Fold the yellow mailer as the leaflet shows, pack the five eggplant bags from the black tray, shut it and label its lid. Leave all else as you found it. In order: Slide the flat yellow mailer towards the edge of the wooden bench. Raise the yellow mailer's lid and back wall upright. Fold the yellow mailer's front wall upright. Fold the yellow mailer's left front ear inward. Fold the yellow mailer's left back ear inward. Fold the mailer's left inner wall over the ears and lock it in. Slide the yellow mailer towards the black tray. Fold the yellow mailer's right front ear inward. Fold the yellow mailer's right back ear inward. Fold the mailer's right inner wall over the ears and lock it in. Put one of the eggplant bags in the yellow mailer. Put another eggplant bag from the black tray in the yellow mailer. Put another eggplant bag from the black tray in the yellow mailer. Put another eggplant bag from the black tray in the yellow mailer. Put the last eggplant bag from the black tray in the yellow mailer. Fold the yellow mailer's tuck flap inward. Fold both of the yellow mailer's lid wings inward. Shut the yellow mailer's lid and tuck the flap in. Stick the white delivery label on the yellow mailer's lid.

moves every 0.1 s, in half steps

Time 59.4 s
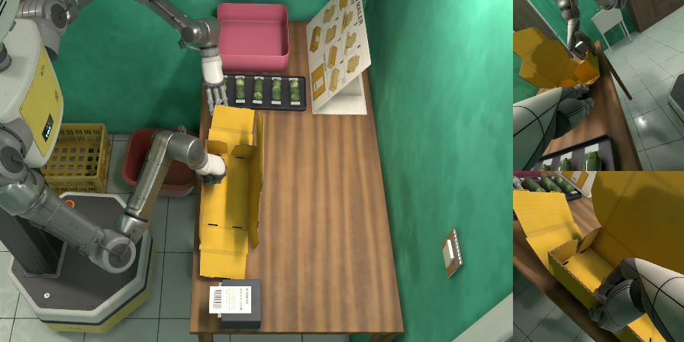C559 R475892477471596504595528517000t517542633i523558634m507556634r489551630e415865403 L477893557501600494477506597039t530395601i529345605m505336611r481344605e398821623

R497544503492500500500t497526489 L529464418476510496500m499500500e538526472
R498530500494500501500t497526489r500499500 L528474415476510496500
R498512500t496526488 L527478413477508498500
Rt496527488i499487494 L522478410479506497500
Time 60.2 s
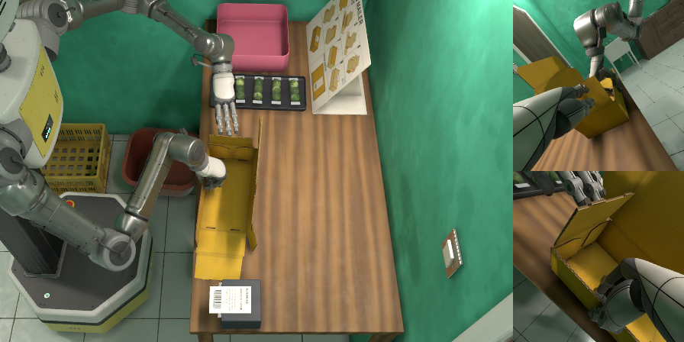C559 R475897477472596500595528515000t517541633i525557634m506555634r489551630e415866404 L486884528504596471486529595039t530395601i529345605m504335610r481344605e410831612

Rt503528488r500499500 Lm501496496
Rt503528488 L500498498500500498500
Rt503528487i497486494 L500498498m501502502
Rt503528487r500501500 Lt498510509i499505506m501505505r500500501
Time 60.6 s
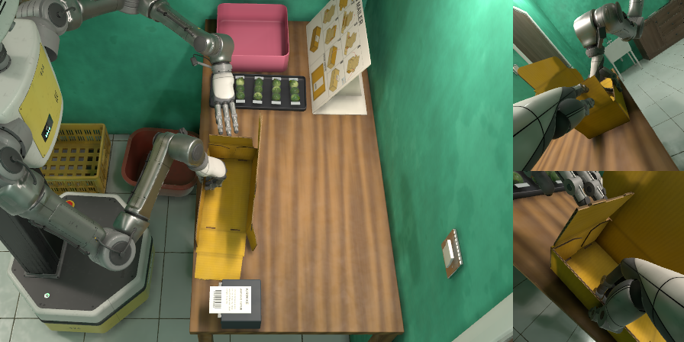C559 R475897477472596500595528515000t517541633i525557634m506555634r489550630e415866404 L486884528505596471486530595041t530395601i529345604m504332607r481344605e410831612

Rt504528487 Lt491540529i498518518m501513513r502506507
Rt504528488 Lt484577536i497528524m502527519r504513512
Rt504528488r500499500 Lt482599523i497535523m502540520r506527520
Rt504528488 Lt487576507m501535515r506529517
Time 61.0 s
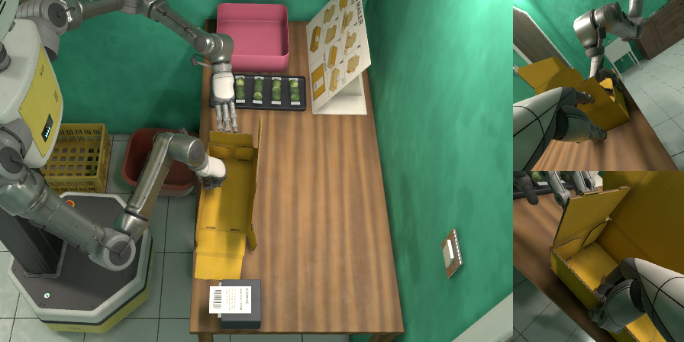C559 R475897477472596500595528515000t517541633i525557634m506555634r489551630e415866404 L486884528505595471486530595070t519446634i526366624m506352625r483353614e410831612

Rt504528487 Li499516507m500526507r504520511
Rt504528487r500501500 Lt497519496m500517504r502516506
Rt504528487 Lm500513501r501511503
Rt504528487 Lm500509500
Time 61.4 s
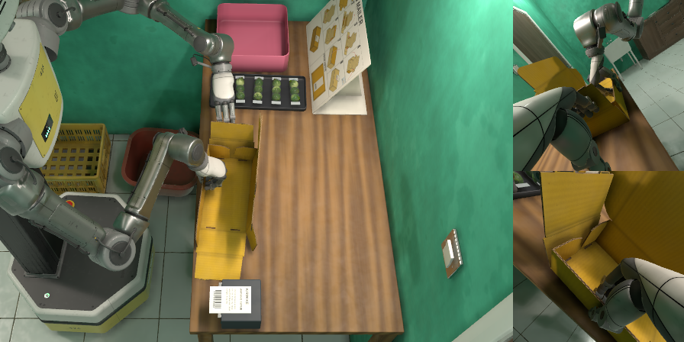C559 R475897477472596500595528515000t517541633i525557634m506555634r489551630e415866404 L486884528505596471486529595103t509508634i525388635m506390636r489383630e410831612

Rt504528487r500499500 Lm500502500
Rt504528487 Lt500499500m500501500r500502501
Rt504528487 L501496496500502500500t501496501i500506501m500503500r500505500
Rt504528487r500501500 L505494488498504499500t501493501i500509501m500507500r500508500
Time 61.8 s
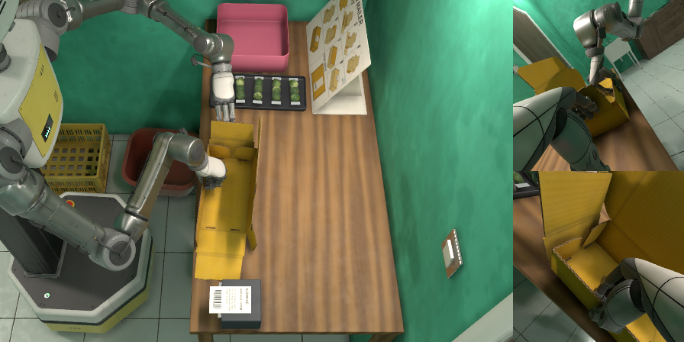C559 R475897477472596500595528515000t517541633i525557634m506555634r489550630e415866404 L486884528505596471487529595101t509508633i525390635m506393636r489388631e410831612

Rt504528487 L508492483497506497500t501491500i500511500m500509500r500510500
Rt504528487 L508490483497506495500t502490500i500510500m500510500r500510500
Rt504528487r500499500 L511488485499506494500t502490500i500510500m500510500r500511500
Rt504528487 L511490485499506494500t502490500i500510500m500511500r500511500
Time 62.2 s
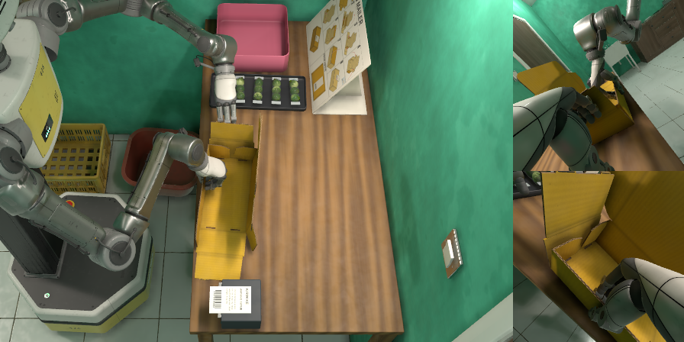C559 R475897477472596500595528515000t517541633i525557634m506555634r489551630e415866404 L488883526506595469491532594079t511498634i525402636m506404636r489399631e413832610

L510490483497506495500t502490500i500510500m500511500r500511500
L508490483497506495500t502490500i500510500m500511500r500511500
Rt505528487r500502500 L509490485497506497500t502490500i500510500m500511500r500511500
L509490485497506497500t502490500i500511500m500511500r500511500
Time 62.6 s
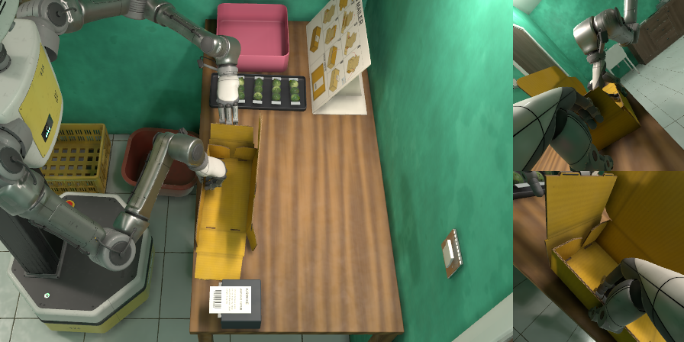C559 R475897477472596500595528515000t517541633i525557634m506555634r489550630e415866404 L491881522508594466497534594050t513485634i525416636m506420636r489415631e415833608

L508490483497506497500t502490500i500511499m500506499r500511500
Rt505528487i497485493r500499500 L506492482497504497500t502490500i500506499m500505499r500505500
L505494480497504497500t500498500i500501500m500501500r500505500
L503494481498504499500t500493498i500506499m500504499r500503500
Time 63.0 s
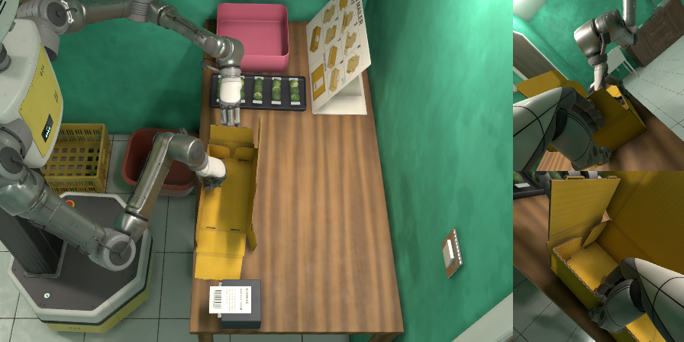C559 R475897477472596500595528515000t517541633i524557634m506555634r489551630e415866404 L493879519509593464501536593031t515474634i525426635m506428635r489424631e417835605

L503492481496504499500t501481494i499514497m500507498
L503492479496504501500t503469490i498521494m500510497
L501494479496504501500t502476492i498515495m500507498
L501494481496504499500t499490498i499504499m500502500
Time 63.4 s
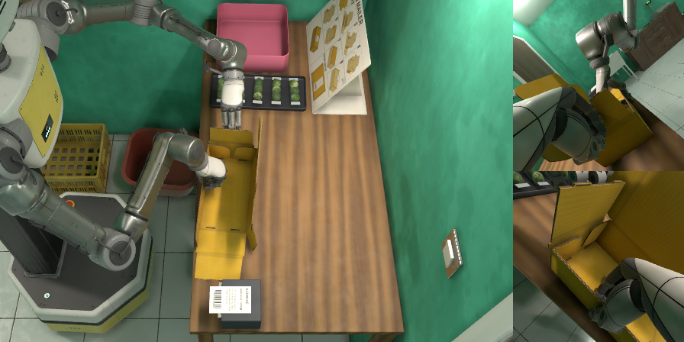C559 R475897477472596500595528515000t517541633i524557634m506555634r489550630e415866404 L494878515508592461504539592000t519452628i523441631m506437632r489427631e420836602

L501496481498504499500t496519507i501487504m500489504
L503496479m500487504
L503500479506502500500m500487503
L501502479510502499500e524486488
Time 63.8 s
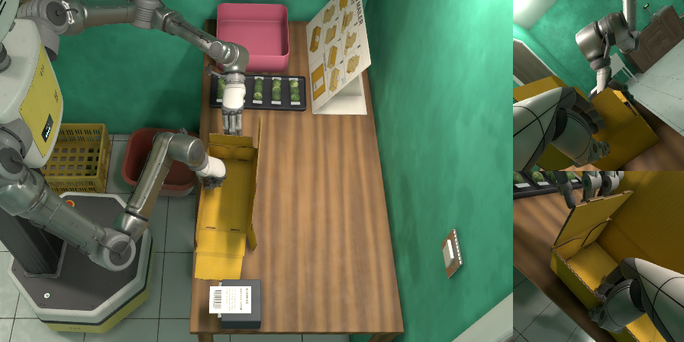C559 R475897477472596500595528515000t517541633i524557634m506555634r489550630e415866404 L494878511507592461506539592025t515469634i524429635m506427636r489427631e422836600

L500504477514504498500
L500504477516502498500
L500506475516502498500m501498501
L502506477518502498500m501499500
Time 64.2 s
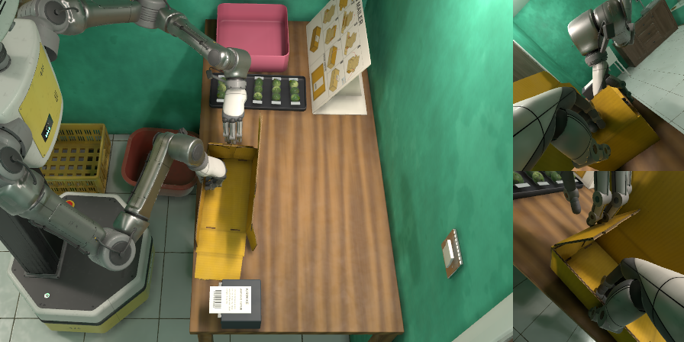C559 R475897477472596500595528515000t517541633i524557634m506555634r489550630e415865404 L495879507507595470508529595028t515471635i524428635m507425636r489427631e427833598

L502508477520502499500m501500500
L500508475524500498500m499500500
L499510473528500497500
L499512473534498496500i501497501m499500501
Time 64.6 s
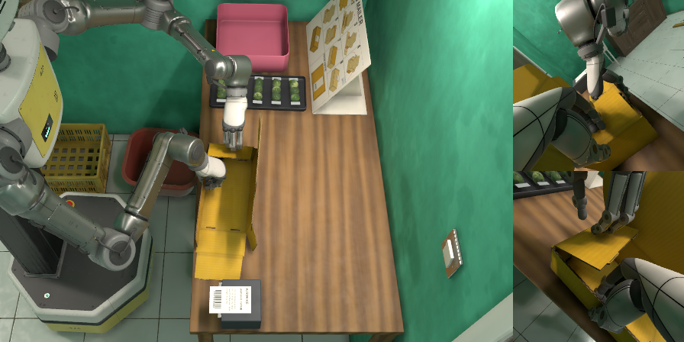C559 R475897477472596499595528515000t517541633i524557634m506555634r489550630e415865404 L495881504508599486509513599026t515471635i524432634m507426635r489427631e433830594

L501510479528498497500i501495502m500500501
L499504488516498498500
Li501493502m500500501
L498504500i501491502m500501500
